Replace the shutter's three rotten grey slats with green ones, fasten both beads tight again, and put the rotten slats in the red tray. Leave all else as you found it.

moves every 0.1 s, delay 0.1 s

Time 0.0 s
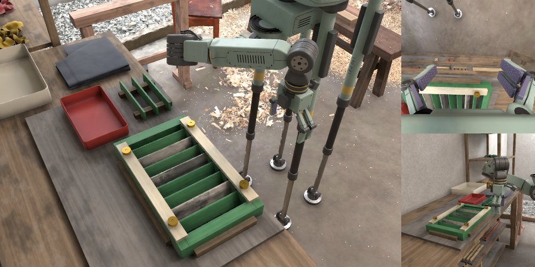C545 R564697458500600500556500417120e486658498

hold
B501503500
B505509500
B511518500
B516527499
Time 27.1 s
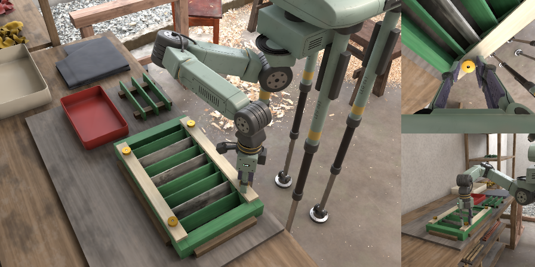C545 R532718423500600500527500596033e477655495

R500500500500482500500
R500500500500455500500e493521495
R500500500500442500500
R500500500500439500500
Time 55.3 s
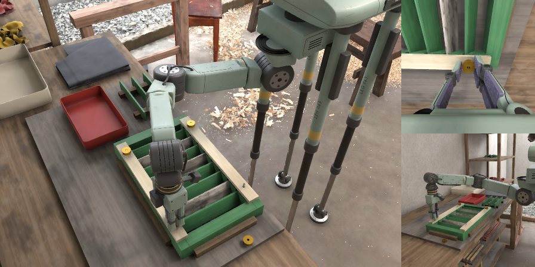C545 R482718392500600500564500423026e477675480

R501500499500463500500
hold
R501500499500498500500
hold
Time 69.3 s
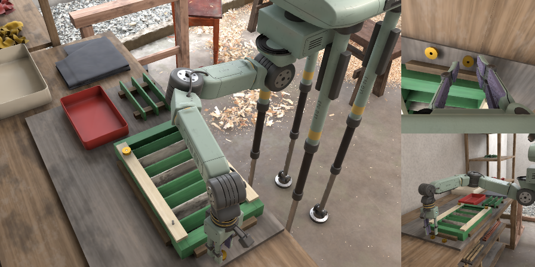C545 R514726376500600500425500434038e489666463

R488470514500547500500
R481473522500552500500
R475481529500552500500e486489530
R469488535500553500500e482495537
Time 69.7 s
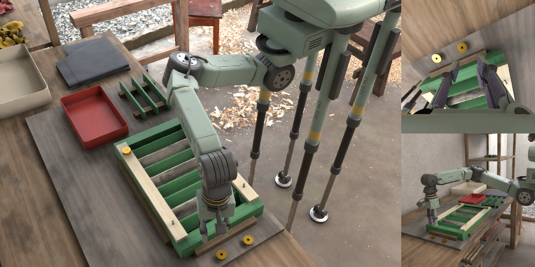C545 R507715383500600500400500496038e487658469

R465494539500552500500e481499541
R464498541500549499500e482502542
R463500541501548499500e486499543
R463501541501547500500e490497542
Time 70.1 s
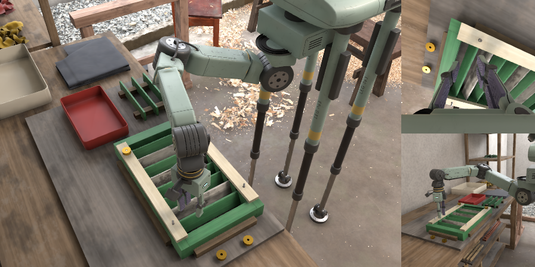C545 R494713398500600499420500560038e479657487

R463500541501547500500e490504542
R464500541500547500500e493503541
R463501541501547500500e498495541
R463500542501547500500e500495539
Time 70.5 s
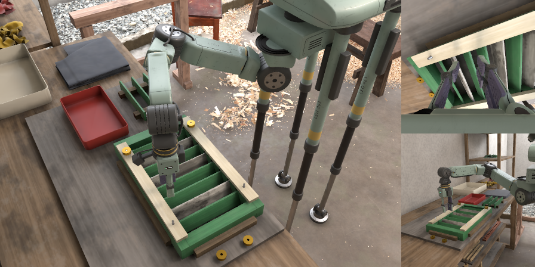C545 R476713418500600499487501599038e475657506

R464499541500547500500e498506537
R463500541500547500500e500506536
R463501541501547500500e504498533
R464500541501547500500
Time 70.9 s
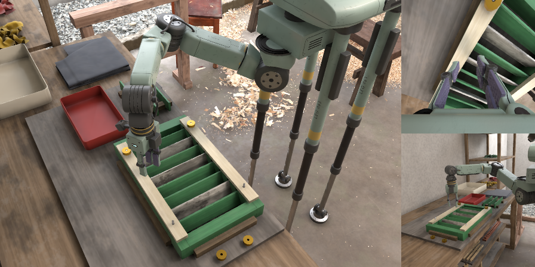C545 R460713436500600499554500584038e474658523

R465500539500545500500
R468500535500540500500
R474500530501533500500
R484501519501523500500
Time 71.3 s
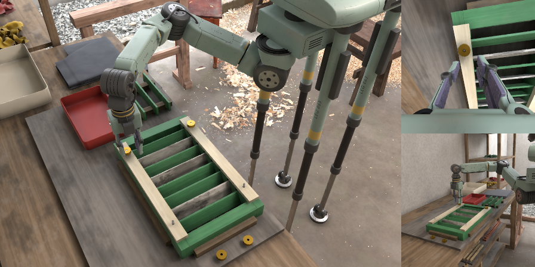C545 R446713452500600500593500536038e478655535

R491502510500514501500
R496501503500506501500
hold
hold
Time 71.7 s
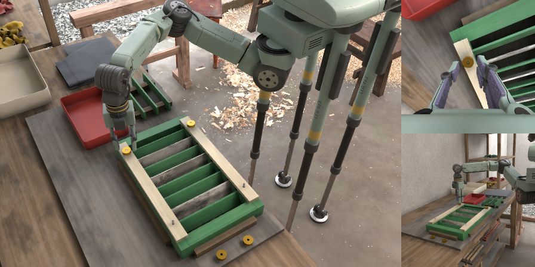C545 R442713456500600500598500518038e479653538

hold
hold
R500505500
R500511500500500499500
R500514500
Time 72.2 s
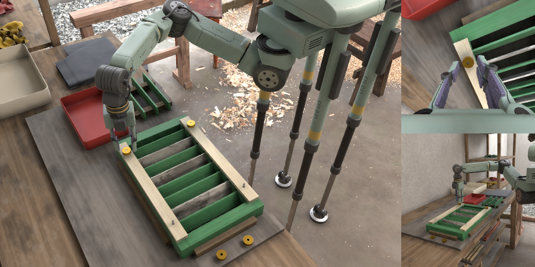C545 R442714455500600500598500518038e479654538

R500514500500500500462
R501509500500503500500
R500503500500501500500
R500500500500479500500
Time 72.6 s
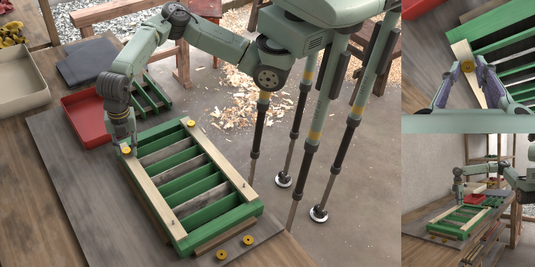C545 R442719455500600500599500516031e478656538

R500500500500454500500
R500500500500442500500
R500500500500439500500
R500500500500439500500e496515502
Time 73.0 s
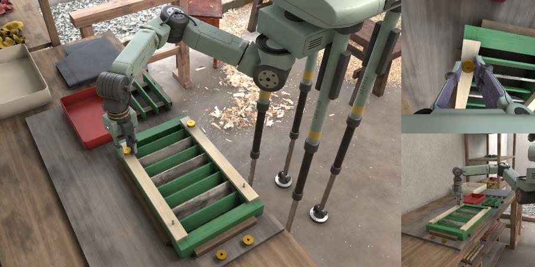C545 R442719455500600500568500574026e477659539

R500500500500439500500
R500500500500440500500
R500500500500439500500
R500500500500439500500
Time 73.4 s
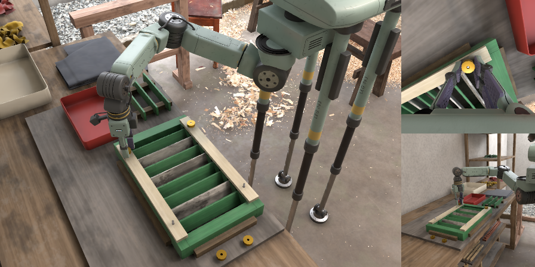C545 R442719455500600500484500599026e475665539

R500499500500440500500
R500500500500440500500
R500500500500440500500
R500500500500440500500e497513499
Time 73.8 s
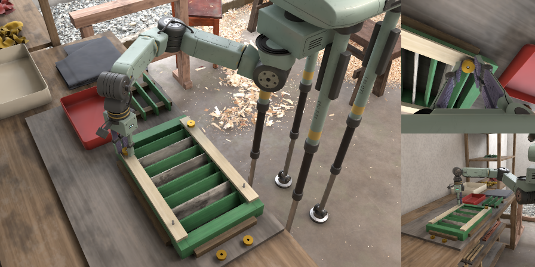C545 R442719456500600500419500558026e474669539

R500500500500439500500
R500500500500439500500
R500500500500439500500
R500500500500439500500e500500500
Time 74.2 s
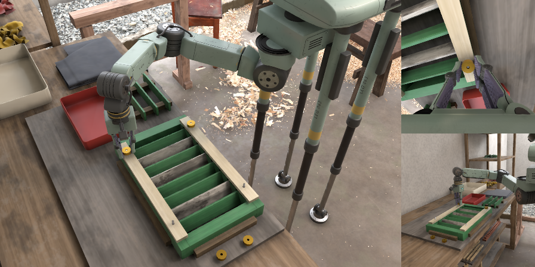C545 R442719456500600500408500462026e473674539

R500500500500440500500e501492499
R500500500500440500500
R500500500500439500500
R500500500500439500500
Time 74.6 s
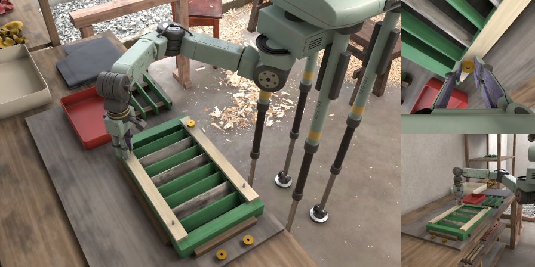C545 R442719456500600499461500408026e473673539

R500500500500440500500e500497499
R500500500500439500500e502490501
R500500500500444500500
R500500500500464500500
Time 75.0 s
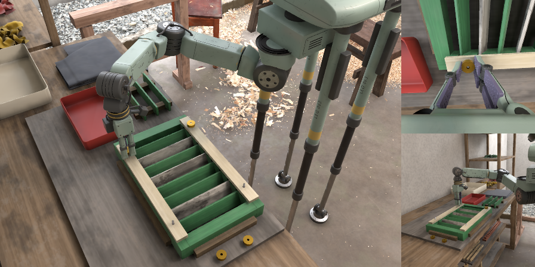C545 R442719455500600500557500418026e473672539

R500500500500486500500
hold
hold
R500500500500525500510
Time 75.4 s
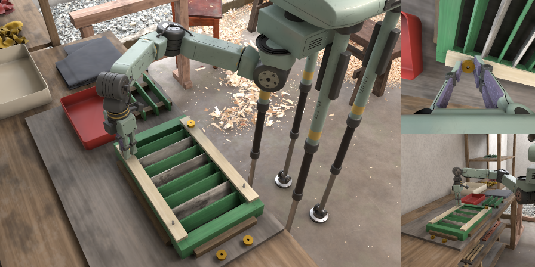C545 R442719455500600500573500432026e473673539

R500500500500550500500
R500500500500559500500
R500500500500559500500
R500499500500559500500
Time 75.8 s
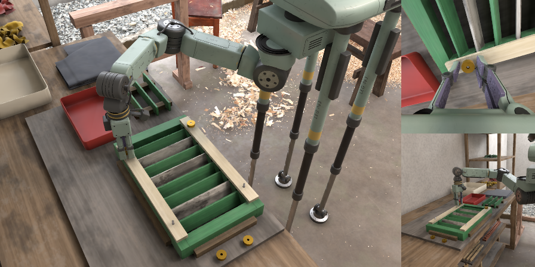C545 R442719455500600500513500401036e474671539

R500499500500560500500
R501500500500560500500
R500500500500560500500
R500500500500561500500
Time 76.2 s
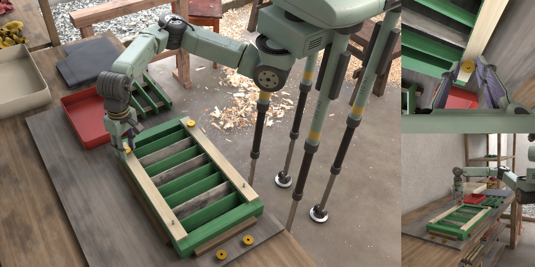C545 R442719456500600500441500419036e475666539

R500500500500560500500
R500500500500560500500
R500500500500560500500
R500500500500560500500
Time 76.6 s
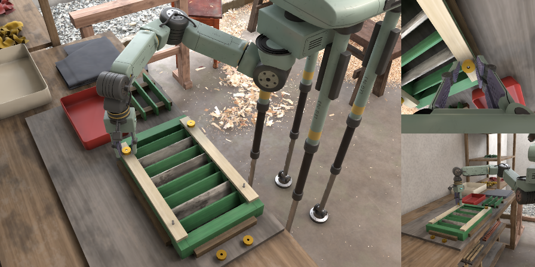C545 R442719456500600500400500507036e476661539

R500500500500560500500e502496501
R500499500500561501500e500501501
R500500500500560500500
R500500500500560500500e499502500
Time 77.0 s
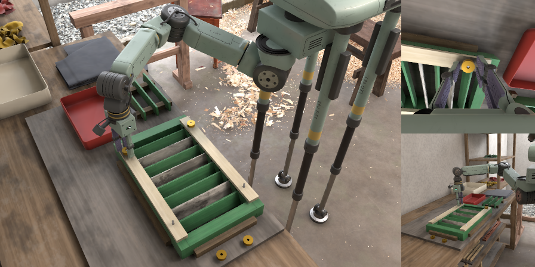C545 R442719456500600500442500582036e477659539

R500500500500560500500
R500501500500559500500e501497500
R500499500500560500500e499503500
R500500500500561500500
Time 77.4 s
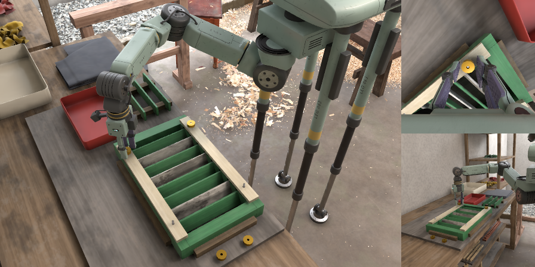C545 R442719456500600500527500596036e477657539

R500501500500560500500e500501500
R500500500500559500500e499503500
R500500500500556500465
R499499500500540500500
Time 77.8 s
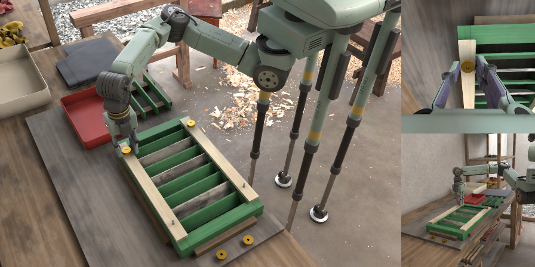C545 R442719456500600500592500540036e477659539

hold
R500500500500482500500
R501500500500454500500
R501500500500441500500
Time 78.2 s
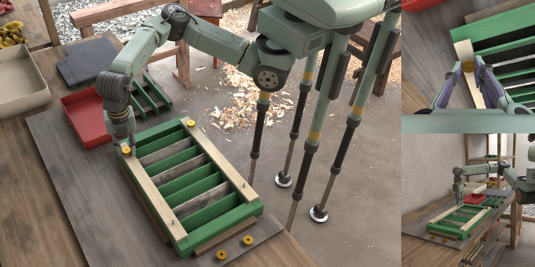C545 R442719455500600500596500528026e478657539

R501500500500440500500e495516501
R501500500500439500500
R501500501500439500500
R501500501500439500500
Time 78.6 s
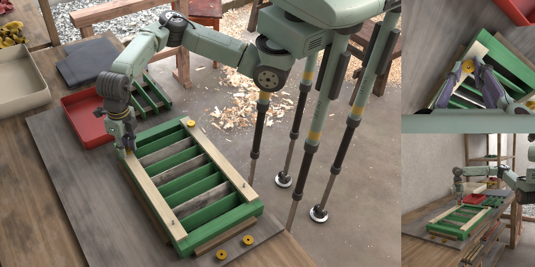C545 R442719455500600500529500596026e476663539

R501500501500440500500
R500500501500439500500
R500500501500439500500
R500500501500440500500
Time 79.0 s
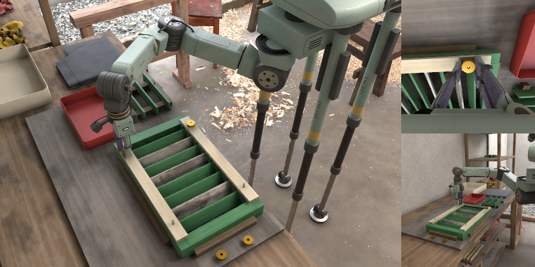C545 R442719455500600500443500582026e474668539

R500500500500440500500
R500500500500439500500
R500500500500439500500
R500500500500440500500
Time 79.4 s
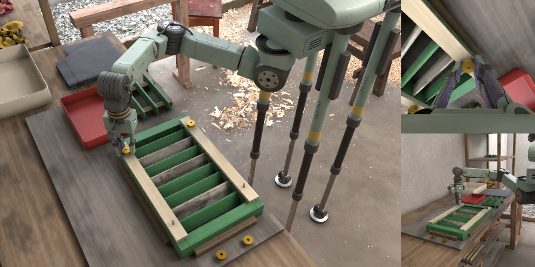C545 R442719455500600500400500507026e474672539

R499500500500439500500
R499500500500438500500e501496501
R500500500500440500500
R500500500500440500500
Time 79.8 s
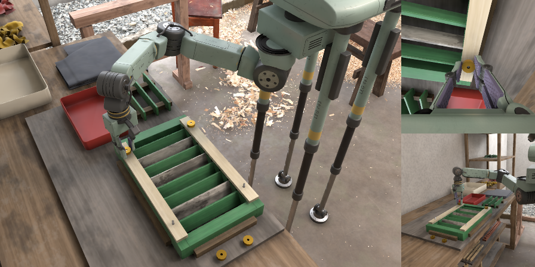C545 R442719456500600500433500426026e473673539

R500500499500439500500
R500500499500439500500
R500500499500440500500e501494500
R500500499500440500500
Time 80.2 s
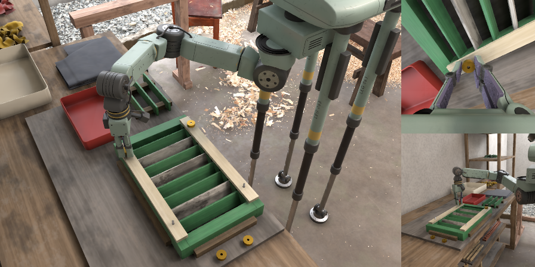C545 R442719456500600500506500400026e473675539

R500500499500443500500
R501500499500465500500
hold
R501500499500498500500
